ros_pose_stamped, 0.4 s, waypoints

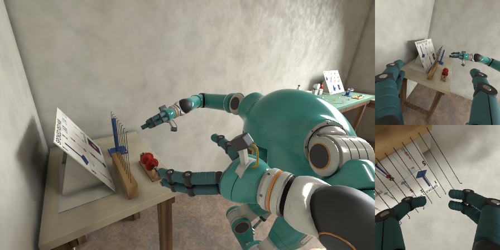R 552 -167 238, 81 56 -17, -42 76 50, 38, tips 0 -28 129, 12 27 130, -12 27 130. L 450 239 329, 51 -85 -11, -82 -52 21, 126, tips 0 75 145, 12 -74 147, -12 -74 147. Base. Camera 534 548 525, -20 -91 -37, -98 21 2
right_pose: {position: {x: 0.5522, y: -0.1668, z: 0.2379}, orientation: {x: -0.028, y: 0.764, z: 0.346, w: 0.545}}
right_gripper: {position: 0.0381}
right_thumb: {thumb_x: 0.0000, thumb_y: -0.0283, thumb_z: 0.1294}
right_index: {index_x: 0.0115, index_y: 0.0269, index_z: 0.1304}
right_middle: {middle_x: -0.0115, middle_y: 0.0269, middle_z: 0.1304}
left_pose: {position: {x: 0.4502, y: 0.2388, z: 0.3290}, orientation: {x: 0.684, y: -0.294, z: 0.542, w: 0.389}}
left_gripper: {position: 0.1261}
left_thumb: {thumb_x: 0.0000, thumb_y: 0.0751, thumb_z: 0.1454}
left_index: {index_x: 0.0115, index_y: -0.0741, index_z: 0.1465}
left_middle: {middle_x: -0.0115, middle_y: -0.0741, middle_z: 0.1465}
base: {forward: 0.0000, left: 0.0000, turn_left: 0.000}

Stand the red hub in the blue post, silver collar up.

right_pose: {position: {x: 0.5542, y: -0.1898, z: 0.1599}, orientation: {x: 0.272, y: 0.816, z: 0.363, w: 0.360}}
right_gripper: {position: 0.0377}
right_thumb: {thumb_x: 0.0000, thumb_y: -0.0287, thumb_z: 0.1294}
right_index: {index_x: 0.0115, index_y: 0.0268, index_z: 0.1304}
right_middle: {middle_x: -0.0115, middle_y: 0.0268, middle_z: 0.1304}
left_pose: {position: {x: 0.4503, y: 0.2389, z: 0.3285}, orientation: {x: 0.684, y: -0.294, z: 0.542, w: 0.389}}
base: {forward: 0.0000, left: -0.0002, turn_left: 0.000}
